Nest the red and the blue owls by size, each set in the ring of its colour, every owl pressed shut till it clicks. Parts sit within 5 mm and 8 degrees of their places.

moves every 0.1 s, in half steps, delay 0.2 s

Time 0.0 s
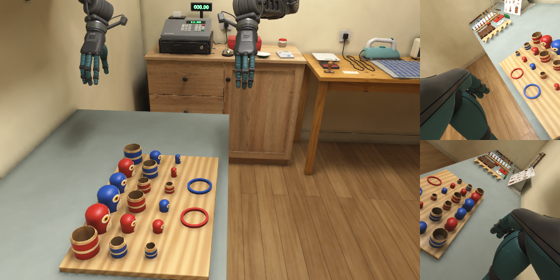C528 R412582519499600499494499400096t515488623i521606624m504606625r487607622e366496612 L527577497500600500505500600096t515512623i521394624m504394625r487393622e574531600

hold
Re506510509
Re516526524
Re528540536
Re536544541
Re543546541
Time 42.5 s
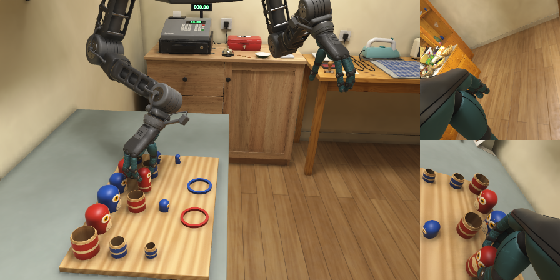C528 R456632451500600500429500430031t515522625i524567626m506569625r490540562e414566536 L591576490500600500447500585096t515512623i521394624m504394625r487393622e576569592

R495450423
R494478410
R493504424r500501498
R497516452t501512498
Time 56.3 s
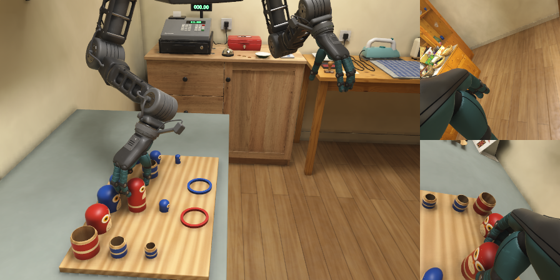C528 R455629431500600500429500430044t515515625i524573626m507575626r490540566e418567522 L591576490500600500447500585096t515512623i521394624m504394625r487393622e576570592

Rt501517497i499494499m500493498
R498484498i499493499r500500497
R497456493m499492498r500500497
R487430476i499492499
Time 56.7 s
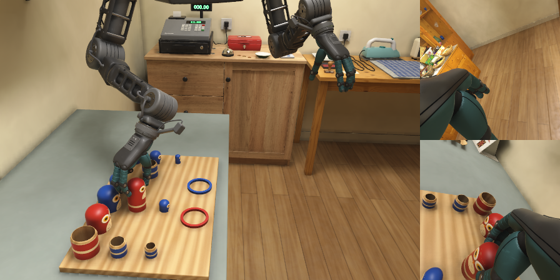C528 R455629431500600500429500430042t515517624i524573625m507573625r490540563e418567522 L591576490500600500447500585096t515512623i521394624m504394625r487393622e576570592

R474420451r500500497e481484465
R460426425
R451440409r500501497
R446458404
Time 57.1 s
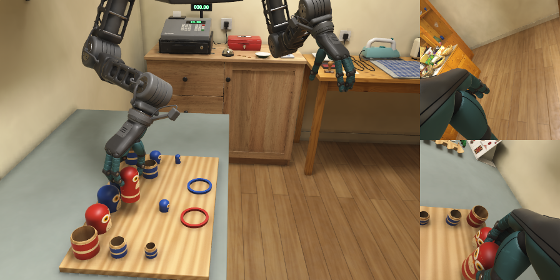C528 R451616425500600500429500430041t515517624i524573626m506573625r490540559e416566519 L591576490500600500447500585096t515512623i521394624m504394625r487393622e576569592

R445470401
R445486401r499501499
R448506404
R459526427
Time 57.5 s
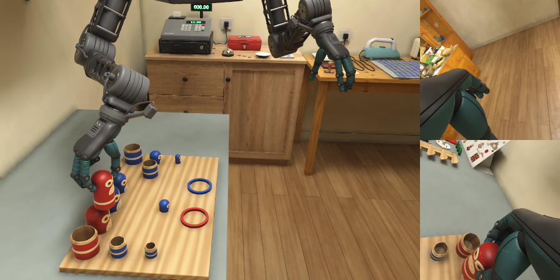C528 R441608405500600501429500430041t516517624i524573626m506573625r490541557e416561506 L591576490500600500447500585096t515512623i521394624m504394625r487393622e576569592

R477538458e509488471
R491536484
R497520495
hold
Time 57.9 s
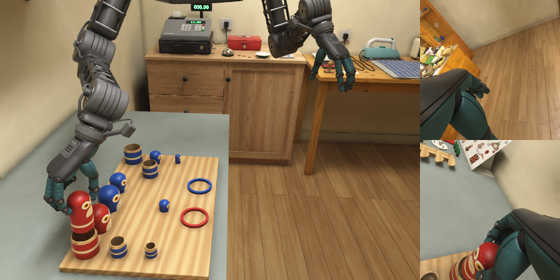C528 R433613392500600501429501430041t516517624i524573626m506573625r489542556e419558496 L591576490500600500447500585096t515512623i521394624m504394625r487393622e576569592

hold
hold
R500502500t499515497m501492498r500501499
R500506498
R500514498
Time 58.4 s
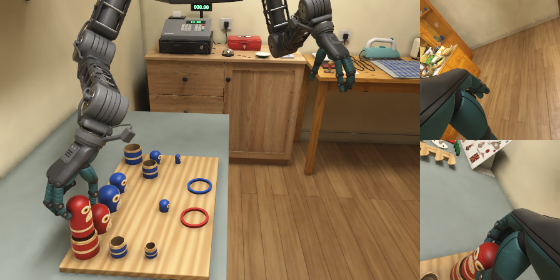C528 R433614392500600500429500430041t516517624i524573626m506573625r489542556e419558495 L591576490500600500447500585096t515512623i521394624m504394625r487393622e576569592

R500520500
R500530500
R500536500
R500540500t502516498
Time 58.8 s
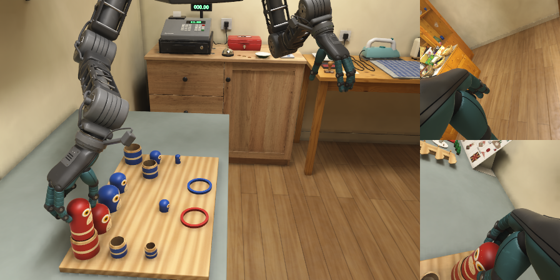C528 R433617392500600500429500430041t514517624i524573626m507573625r489543555e420558495 L591576490500600500447500585096t515512623i521394624m504394625r487393622e576569592

R500540500498500500500
R500536500
R500530500
R500518500
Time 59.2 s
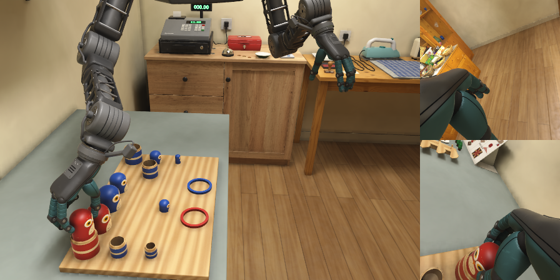C528 R433624392500600500429500430041t515517624i524573626m507573625r489543555e422559495 L591576490500600500447500585096t515512623i521394624m504394625r487393622e576569592

R500506500
hold
hold
hold
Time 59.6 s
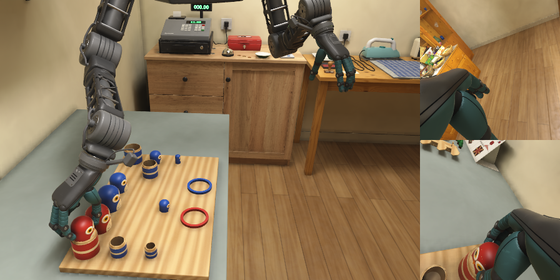C528 R433628392500600499429500430041t515517624i524573626m507573625r489543555e424559495 L591576490500600500447500585096t515512623i521394624m504394625r487393622e576569592

Rt501508499i499496499m500496499
R500500500t499500500i500499500m500499500
R500496500t500498500i500502500m500502500
R500490500t500496500i500504500m500504500
R500474500t500491500i500513500m500512500r500499503
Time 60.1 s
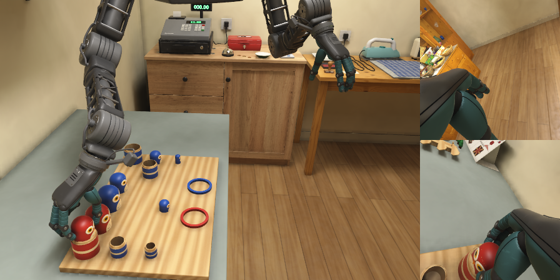C528 R433628392500600500429500430044t514515624i524573626m507574626r489543555e424559495 L591576490500600500447500585096t515512623i521394624m504394625r487393622e576569592

R501456504t500488500i500516500m500515500r500499505
R502444519t500492500i500511500m500511500r500499505
R502448537r500499506
R503470560502500500500r501499505
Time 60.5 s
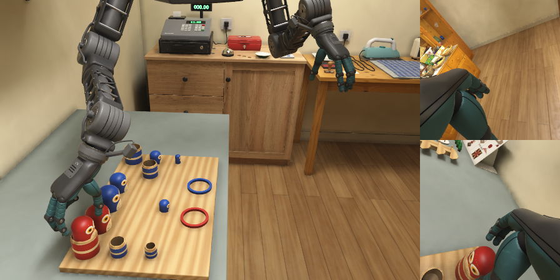C528 R433622392500600499429500430068t514505625i524588626m507588626r489542559e422559496 L591576490500600500447500585096t515512623i521394624m504394625r487393622e576569592

R503498577r501499504
R504526579e470512559
R503542566t501501500e478508550
R503544540r500500501
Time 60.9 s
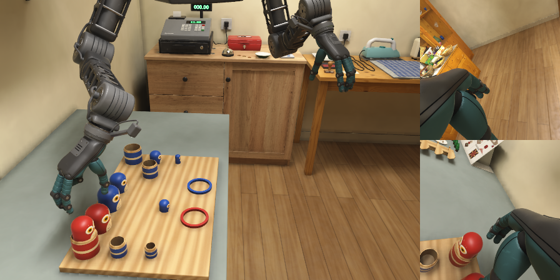C528 R434617405500600500429500430072t514503624i524590626m507590626r490541565e415561505 L591576490500600500447500585096t515512623i521394624m504394625r487393622e576569592

R502538519
R501524504
hold
hold
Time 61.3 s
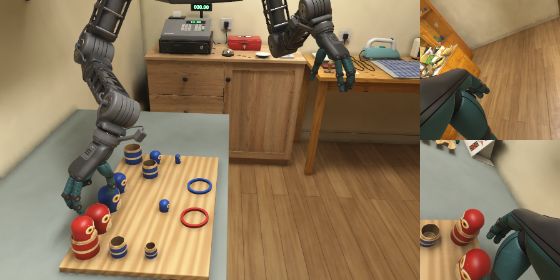C528 R434626412500600500429500430071t515504624i524590626m507590626r490541566e413562512 L591576490500600500447500585096t515512623i521394624m504394625r487393622e576569592

hold
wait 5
R500516500
R500532498
R502544500
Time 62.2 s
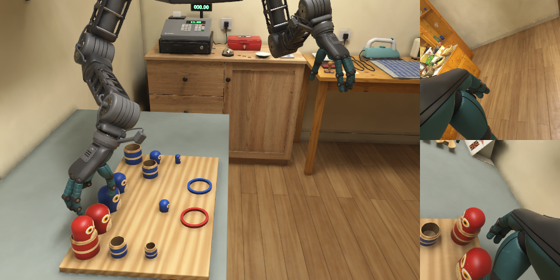C528 R434626412500600500429500430071t515504624i524590626m507590626r490541566e413562512 L591576490500600500447500585096t515512623i521394624m504394625r487393622e576569592

R502544500
R502538502
R500528500
R500514498
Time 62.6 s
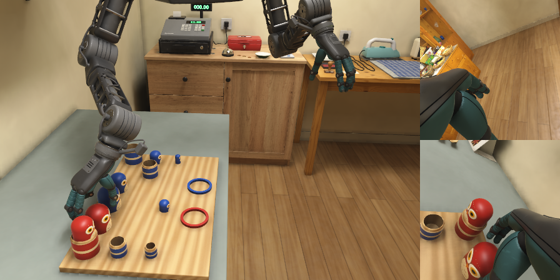C528 R434635412500600500429500430071t515504624i524590626m507590626r490541566e416563511 L591576490500600500447500585096t515512623i521394624m504394625r487393622e576569592

hold
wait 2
Rt500505500i500497500m499495500
hold
Rm500495500
